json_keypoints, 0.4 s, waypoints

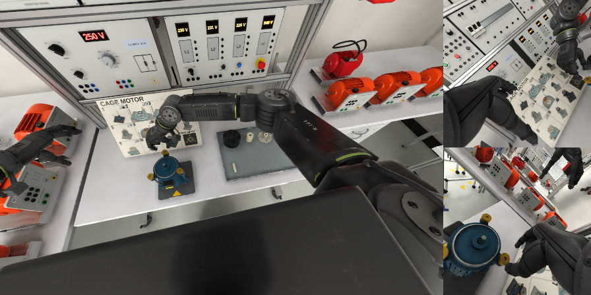R 455 161 213, -1 0 -100, 0 100 0, 21, tips 12 16 104, 13 63 105, 5 36 62, -9 34 55, -18 33 50. L 429 382 337, 38 -18 -91, -82 38 -42, 81, tips 13 10 103, 18 -89 104, 3 -90 105, -11 -90 102, -24 -88 86. Base. Camera 119 -11 721, 49 -10 -87, -20 -98 0
{"right": {"points": [456.1, 161.6, 332.9, 455.0, 140.8, 213.0, 454.9, 181.7, 212.9], "thumb": [12.3, 16.1, 104.4], "index": [12.6, 62.7, 105.0], "middle": [5.5, 36.5, 62.1], "ring": [-8.7, 34.1, 55.5], "little": [-17.7, 32.9, 49.7]}, "left": {"points": [384.0, 403.2, 446.0, 388.0, 401.1, 316.0, 471.0, 362.8, 358.1], "thumb": [12.7, 10.3, 103.3], "index": [17.7, -89.0, 104.3], "middle": [3.3, -89.5, 105.3], "ring": [-10.6, -90.1, 102.1], "little": [-23.6, -87.9, 85.7]}, "base": [0.0, 0.0, 0.000]}

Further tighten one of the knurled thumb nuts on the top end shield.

{"right": {"points": [454.4, 160.5, 297.7, 454.7, 139.0, 177.7, 454.6, 181.1, 177.6], "thumb": [12.3, 16.0, 104.4], "index": [12.4, 63.3, 105.0], "middle": [5.5, 36.5, 62.2], "little": [-18.2, 33.0, 49.0]}, "left": {"thumb": [12.6, 10.3, 103.3]}}
